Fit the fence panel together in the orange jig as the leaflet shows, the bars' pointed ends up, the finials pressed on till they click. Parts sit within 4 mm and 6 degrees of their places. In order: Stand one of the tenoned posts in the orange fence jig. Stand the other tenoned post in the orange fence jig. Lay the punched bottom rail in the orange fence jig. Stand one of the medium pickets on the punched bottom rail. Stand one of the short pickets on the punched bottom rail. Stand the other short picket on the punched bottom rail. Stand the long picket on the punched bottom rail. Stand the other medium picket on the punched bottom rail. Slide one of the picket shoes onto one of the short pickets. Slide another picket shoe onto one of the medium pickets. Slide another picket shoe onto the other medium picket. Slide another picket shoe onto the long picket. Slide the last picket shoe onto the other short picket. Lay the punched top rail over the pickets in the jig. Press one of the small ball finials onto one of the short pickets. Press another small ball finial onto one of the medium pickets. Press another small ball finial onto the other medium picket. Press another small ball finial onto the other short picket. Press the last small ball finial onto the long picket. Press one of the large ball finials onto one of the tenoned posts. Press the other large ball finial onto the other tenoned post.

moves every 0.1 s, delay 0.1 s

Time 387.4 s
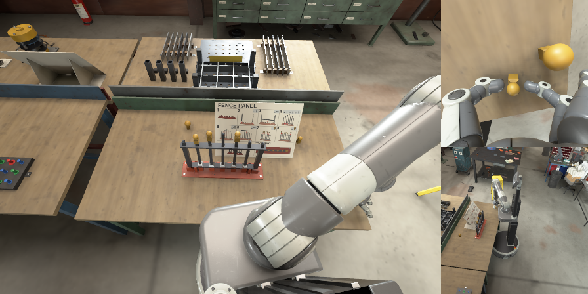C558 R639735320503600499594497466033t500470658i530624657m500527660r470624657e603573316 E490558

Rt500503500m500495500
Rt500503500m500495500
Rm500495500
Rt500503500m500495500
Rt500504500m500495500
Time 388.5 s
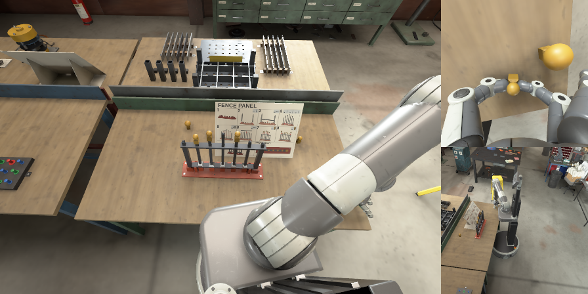C558 R639735320503600499594497466014t500478658i530624657m500515660r470624657e603573316 E490558

Rt500516491i500492506m500476485r500492506
Ri500492506r500492506
Ri500492506r500492506
Ri500492505m500475485r500492505
Ri500492505r500492505
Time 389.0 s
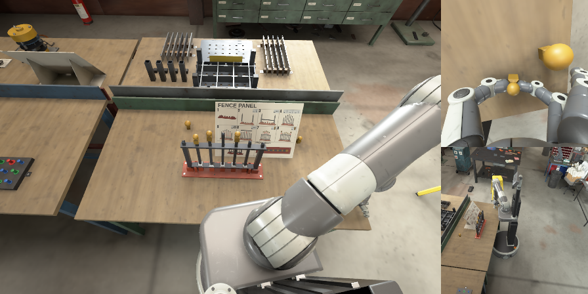C558 R639735320503600499594497466012t500479658i530612667m500514660r470612667e603573316 E490558

R500496500i500492505r500492505
R500490500i500492505r500492505
R500480500500499500500i500493504r500492504
R498470500501497500500
R493460501502494501500
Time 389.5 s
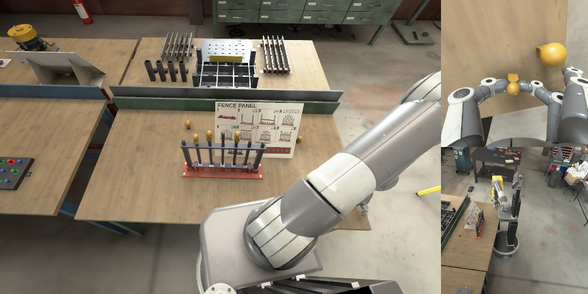C558 R639731320503600499594497467012t500479658i530600674m500514660r470600674e601570316 E490558

R486450502502491502500i500498501r500496501
R479444504502489502500
R472443506503487502500
R467445507503485503500
R464447508502484504500
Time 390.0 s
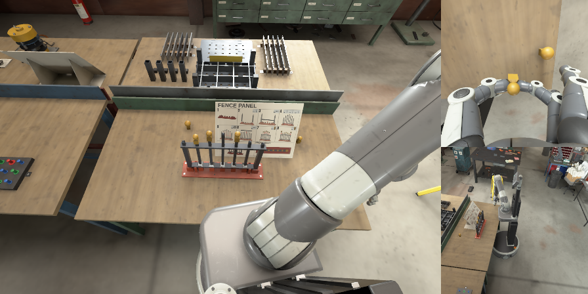C558 R630704322501600505599499484012t500479658i530598676m500514660r470594676e585547306 E490558

R461449510502483504500e457465472
R458451512503481503500
R456454513503480503500
R453458515502479503500
R450461517502477503500
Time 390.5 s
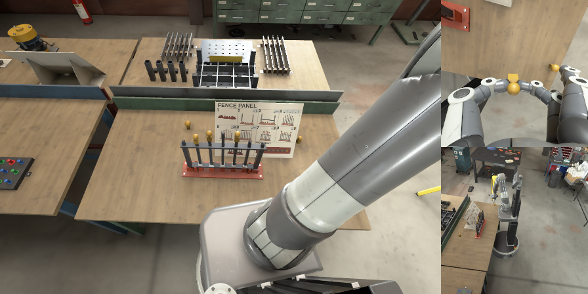C558 R608676328495599510598503518012t500479658i530597676m500514660r470594676e560528291 E490558

R449464519502476502500
R447467520501474501500
R446471521501473500500
R445475522501473500500
R445479522500473499500
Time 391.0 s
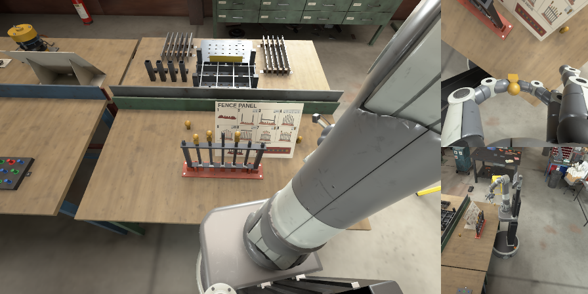C558 R580657338491599509580502560012t500479658i530597676m500514660r470594676e538521277 E490558

R446485524500472498500
R446491525500472498500
R446498526500473496500
R445506527500473495500
R449512525501475495500
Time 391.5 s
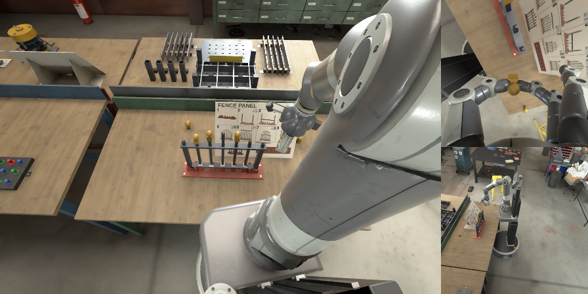C558 R551650351494600504539498592012t500479658i530597676m500514660r470594676e531521273 E490558

R456516523501479496500
R467517517501484497500
R480516510501490498500
R490511505
R497505501500499501500
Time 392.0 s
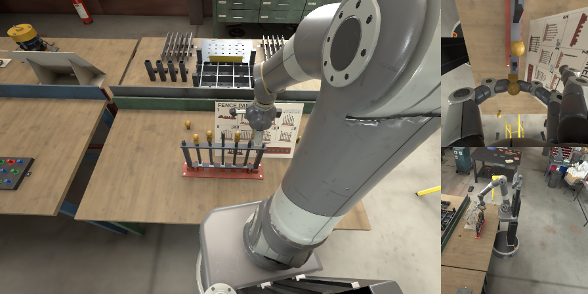C558 R530659361501600504505496600012t500479658i530597676m500514661r470594676e533522285 E490558

hold
R501499500501500500500
hold
hold
R498507502501500501500
